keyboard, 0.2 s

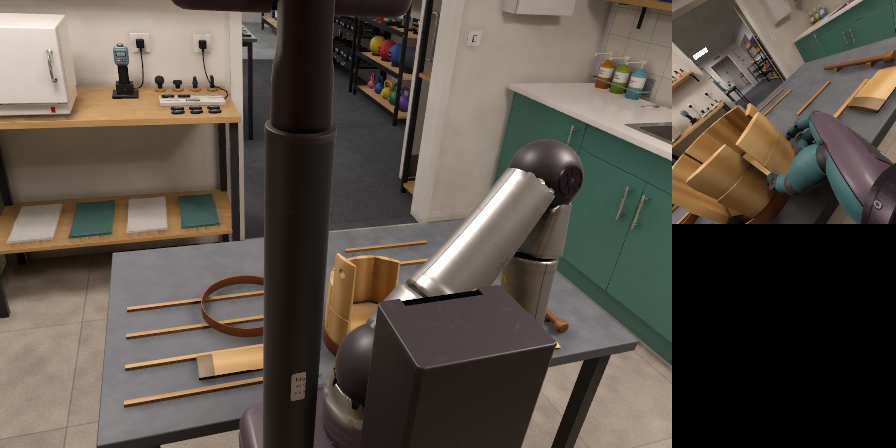R 214 659 813, -75 32 57, 60 -1 80, 35, tips 15 13 125, 15 80 126, 6 45 64, -10 42 57, -22 42 52. Base. Camera 729, 3 47 88, 100 -7 0

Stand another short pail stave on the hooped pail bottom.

> x15 thumb 0 -2 0 index 0 2 0 middle 0 -1 1 ring 0 -1 2 little 0 0 1
